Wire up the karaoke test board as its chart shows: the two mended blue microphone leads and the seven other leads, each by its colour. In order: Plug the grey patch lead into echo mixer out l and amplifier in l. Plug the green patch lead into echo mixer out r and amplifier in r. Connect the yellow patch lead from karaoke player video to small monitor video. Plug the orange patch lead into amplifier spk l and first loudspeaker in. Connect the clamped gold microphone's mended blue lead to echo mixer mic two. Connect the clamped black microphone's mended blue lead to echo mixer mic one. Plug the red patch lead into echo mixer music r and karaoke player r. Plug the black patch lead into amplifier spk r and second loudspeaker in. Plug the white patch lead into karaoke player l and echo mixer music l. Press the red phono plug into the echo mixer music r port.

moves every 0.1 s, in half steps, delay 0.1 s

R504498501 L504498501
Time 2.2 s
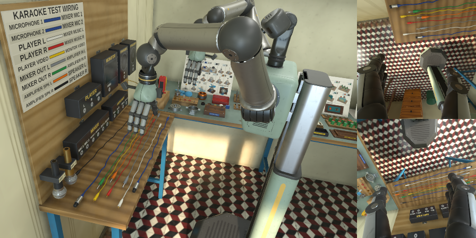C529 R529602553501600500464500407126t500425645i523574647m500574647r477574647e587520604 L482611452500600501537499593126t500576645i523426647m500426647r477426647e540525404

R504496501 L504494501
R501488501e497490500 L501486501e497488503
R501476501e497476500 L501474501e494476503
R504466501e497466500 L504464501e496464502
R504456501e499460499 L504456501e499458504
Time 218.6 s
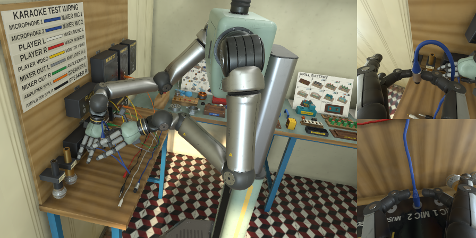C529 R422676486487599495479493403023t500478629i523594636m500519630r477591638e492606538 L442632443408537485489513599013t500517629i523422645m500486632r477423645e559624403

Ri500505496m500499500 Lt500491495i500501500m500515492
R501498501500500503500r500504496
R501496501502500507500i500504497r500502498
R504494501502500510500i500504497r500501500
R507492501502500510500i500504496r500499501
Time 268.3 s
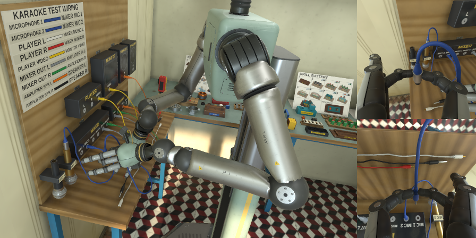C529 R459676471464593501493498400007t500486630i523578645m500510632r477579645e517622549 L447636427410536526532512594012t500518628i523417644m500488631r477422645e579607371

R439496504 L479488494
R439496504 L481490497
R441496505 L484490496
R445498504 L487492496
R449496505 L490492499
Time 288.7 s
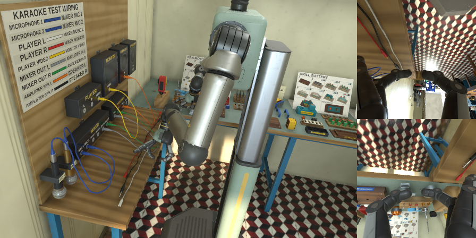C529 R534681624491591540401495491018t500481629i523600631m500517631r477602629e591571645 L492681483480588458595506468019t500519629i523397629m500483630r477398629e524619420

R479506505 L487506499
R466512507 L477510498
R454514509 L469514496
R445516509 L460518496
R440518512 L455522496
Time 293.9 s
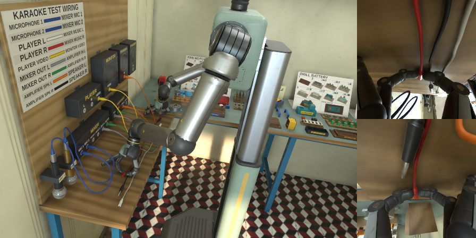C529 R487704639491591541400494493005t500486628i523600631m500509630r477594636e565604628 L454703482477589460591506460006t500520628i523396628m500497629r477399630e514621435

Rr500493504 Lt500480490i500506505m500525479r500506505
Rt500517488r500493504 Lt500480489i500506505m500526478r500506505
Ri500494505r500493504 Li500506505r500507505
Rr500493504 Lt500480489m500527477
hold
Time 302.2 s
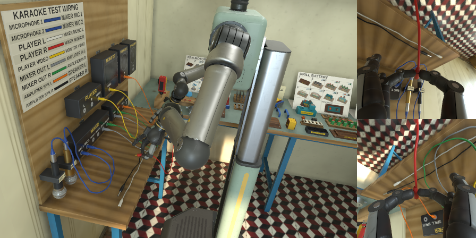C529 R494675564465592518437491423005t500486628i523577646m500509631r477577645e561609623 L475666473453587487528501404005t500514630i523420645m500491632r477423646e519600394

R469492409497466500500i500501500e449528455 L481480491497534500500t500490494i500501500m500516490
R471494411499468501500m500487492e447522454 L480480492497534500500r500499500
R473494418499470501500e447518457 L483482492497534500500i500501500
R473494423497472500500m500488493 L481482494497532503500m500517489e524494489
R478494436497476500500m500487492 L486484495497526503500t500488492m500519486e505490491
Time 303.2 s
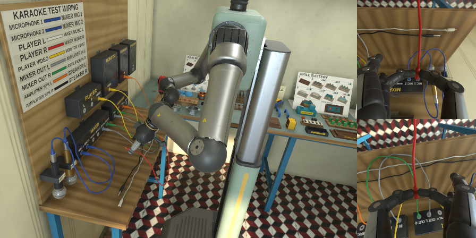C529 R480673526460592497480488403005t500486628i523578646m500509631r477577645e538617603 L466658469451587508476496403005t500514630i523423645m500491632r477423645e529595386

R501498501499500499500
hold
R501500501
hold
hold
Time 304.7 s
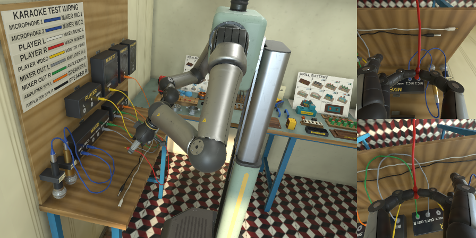C529 R480673526461592496481488403005t500486628i523578646m500509631r477577645e538617603 L466658470451587509476496403005t500514630i523423645m500491632r477423645e529595386

B502522521
B502523521
B501513512
hold
hold
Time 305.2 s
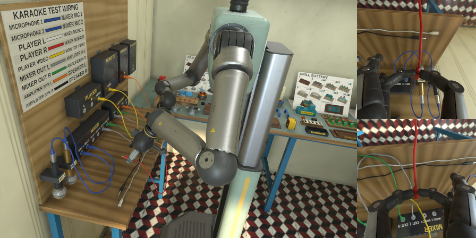C529 R477673511461592494486488402005t500486628i523578646m500509631r477577645e530617593 L466659453450587506481497402005t500514630i523423645m500491632r477423645e534595375

hold
hold
hold
hold
hold
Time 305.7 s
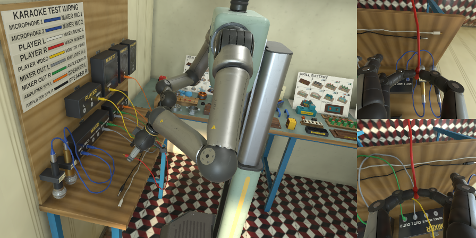C529 R478673514461592494486487402005t500486628i523578646m500509631r477577645e531617593 L466658457450587506481496402005t500514630i523423645m500491632r477423645e534595376

hold
hold
hold
hold
hold
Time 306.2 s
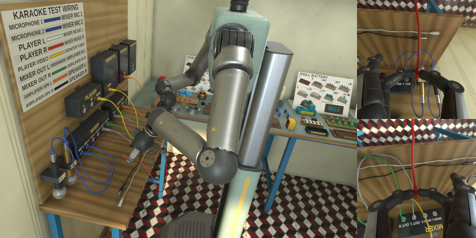C529 R477673513461592494486488402005t500486628i523578646m500509631r477577645e531617593 L466658456450587506481496402005t500514630i523423645m500491632r477423645e534595376

hold
hold
hold
hold
hold
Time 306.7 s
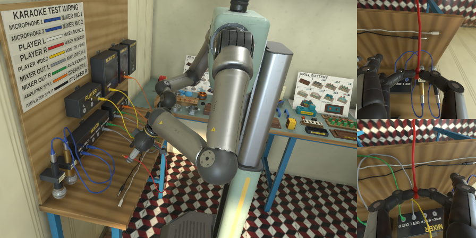C529 R477673513461592494486488402005t500486628i523578646m500509631r477577645e531617593 L466658456450587506481496402005t500514630i523423645m500491632r477423645e534595376

hold
L501498501497500500500
L501496501493500502500
L499496501490500502500
L497494503486500503500
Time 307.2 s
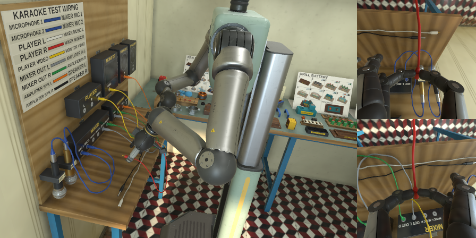C529 R477673513461592494486488402005t500486628i523578646m500509631r477577645e531617593 L466658455450586503481492402005t500514630i523423645m500491632r477423645e534597377

L499494504482500505500
L497492503479500505500e520556561
L496490504475500504500e524564571
L493486505475498504500m500517489e514550565
L480474506483498504500m500516489e514540556
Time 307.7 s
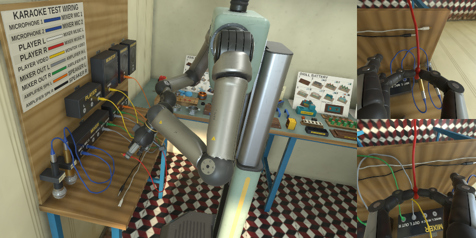C529 R477673513461592494486488402005t500486628i523578646m500509631r477577645e531617593 L464656456447584487481474405005t500514630i523423645m500491632r477423645e537610390

L471468505t500489493m500518487e525536553
L476474502510500498500t500490494m500516490e547532549
R503498497 L485480502522500496500e567530557
R502498489 L490484502525500496500m500517489e575532578
R502498477 L490486502523500499500t500488492m500520486e571532612
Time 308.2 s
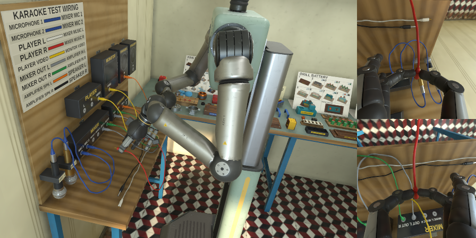C529 R477673512461592494486488402005t500486628i523578646m500509631r477577645e531617593 L458650456449585492481480404005t500514630i523423645m500491632r477423645e549620406

R496498463 L489488500517500499500t500486491m500522484e555528629
R488500451 L493490499514500499500t500489493i500501500m500517488r500501500
R469498445 L496494499511500500500m500518488
R451498444 L497494497506500500500m500517488
R436498463 L500496497t500490494m500516490
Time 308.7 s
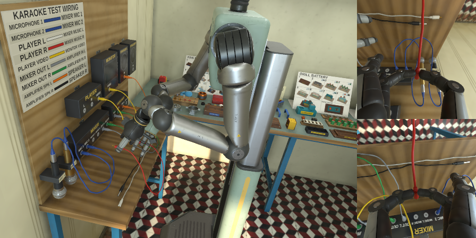C529 R472673500461592494486488402005t500486628i523578646m500509631r477577645e527619582 L456648457450587505481495402005t500514630i523424645m500491632r477424645e564626441

R429498492t500509494m500486491 Li500499500r500499500
R428498510499500501500t500511493m500483489 L503498500500500500500
R431498518t500508495i500499500m500488492r500499501
R433498523t500509494m500486491e456472506
R433498523t500508495m500488492r500500501e458472505
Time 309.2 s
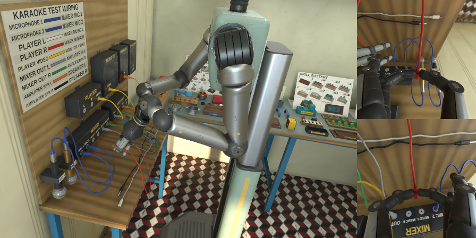C529 R452673500461592494486488402005t500486628i523577646m500509631r477577645e515615577 L456648456450587506481496402005t500514630i523423645m500491632r477423645e564626446

R434500521t500509496i500501499m500485491e463474504
R439500525e469476507
R452502535r500500499e479480516
R468506541r500501499e490484523
R479506538r500500499e494488521
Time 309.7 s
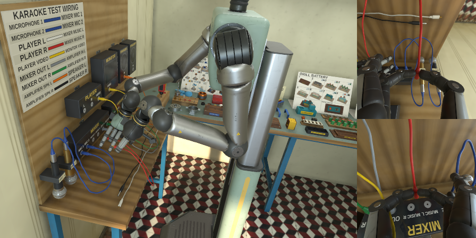C529 R436675507461592494486488402005t500486629i523577645m500509631r477577646e506608579 L456648456450587506481495402005t500514630i523423645m500491632r477423645e564626445

R488502527e496492516
R496500516
hold
hold
hold
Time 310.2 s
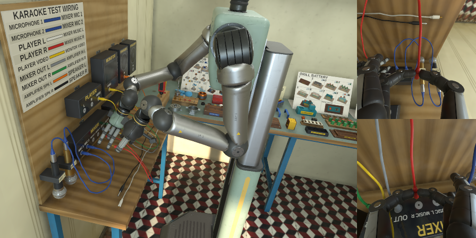C529 R433675512461592494486487402005t500486629i523577645m500509631r477577645e505607583 L456648456450587506481495402005t500514630i523423645m500491632r477423645e564626445

hold
R503498497 L501498499
R501498496
hold
hold
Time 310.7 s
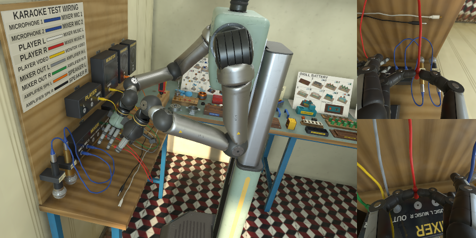C529 R433675512461592494486487402005t500486629i523577645m500509631r477577645e505607582 L456648456450587506481495402005t500514630i523423645m500491632r477423645e564626446

R503498500
R503498500500502500500
R496494502499504499500 L503498500
R487490502497506497500
R480488501496506496500
R479488499496506496500
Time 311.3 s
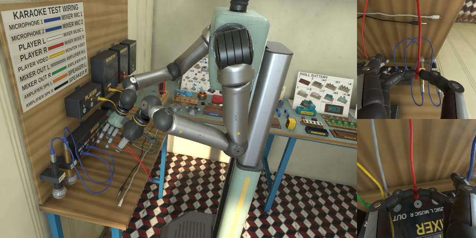C529 R432674512461592494483486402005t500486629i523577645m500509631r477577645e505607581 L456648456450587506481495402005t500514630i523423645m500491632r477423645e564626446

R483492501
R487498502500502500500
R489502503
R492502503
R494500503499498499500
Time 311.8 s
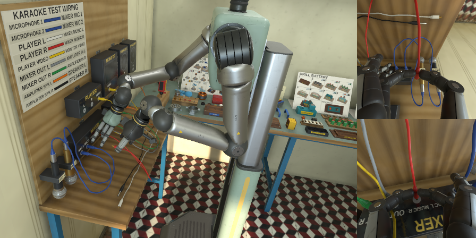C529 R427674512463593493480485403005t500486629i523577645m500509631r477577645e502605579 L456648456450587506481495402005t500514630i523423645m500491632r477423645e564626446

R496500502
R497498503500498500500t500511494m500483489
R497496503500496500500t500512493m500481487
R496496502500496500500t500514491m500478484
Rt500516490m500476482
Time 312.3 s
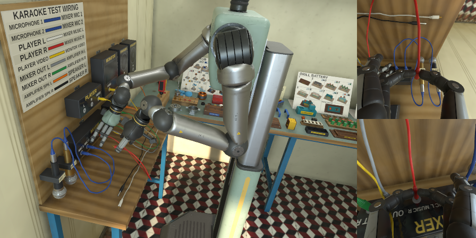C529 R426674512463593492482485403005t500486629i523577645m500509631r477577645e502605579 L456648456450587506481495402005t500514630i523423645m500491632r477423645e564626446

R497498500500498500500t500517488m500474479
Rt500519486m500472476
hold
R499496501
R497496500m500471476
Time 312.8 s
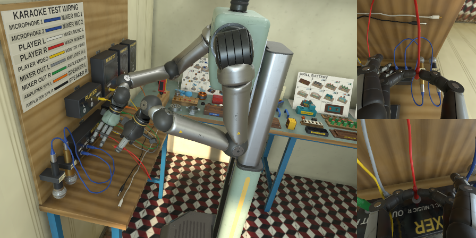C529 R426674512463593491484485402005t500486629i523577645m500509631r477577645e501605579 L456648456450587506481495402005t500514630i523423645m500491632r477423645e564626446

R493496502500498500500
R490496502
R490496502500496500500
R490496502500496500500
R487496502500496500500
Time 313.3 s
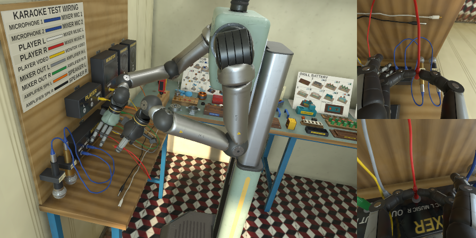C529 R425674512464593491486485402005t500486630i523577645m500509632r477577645e501604579 L456648456450587506481495402005t500514630i523423645m500491632r477423645e564626446

R487496502500496500500
R486496503500496500500
R486494503
R483494504500498500500
R480494504
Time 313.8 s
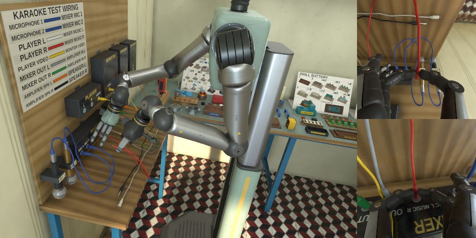C529 R424674513464593490490485402005t500486630i523577645m500509632r477577645e500603580 L456648456450587506481495402005t500514630i523423645m500491632r477423645e564626446

hold
hold
R485494502
hold
hold
R490496502
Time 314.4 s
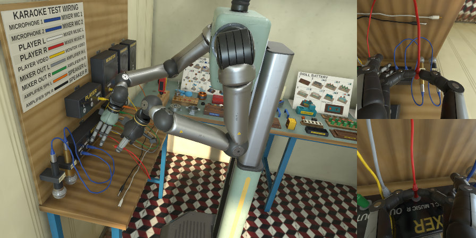C529 R424674513465593489491485401004t500486630i523577645m500509632r477577645e499603579 L456648456450586506481495402005t500514630i523423645m500491632r477423645e564626446

R496496502
R500498503t500514490i500507497m500479483r500506498
R504498501t500503497i500513493m500495494r500516492
R504498501t500496499i500518489m500507499r500522487
Rt500494499i500514491m500509499r500514491
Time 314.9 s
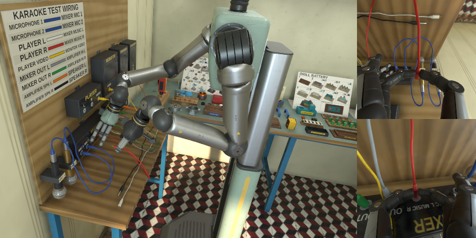C529 R424674513464593489491485402005t500486629i523583642m500509631r477583643e500603580 L456648456450587506481495402005t500514630i523423645m500491632r477423645e564626446

R504498501t500493500i500511493m500510500r500512491
Ri500507495m500505501
R506502500i500505496
R510506498t500497501m500499500
R514508497i500502498
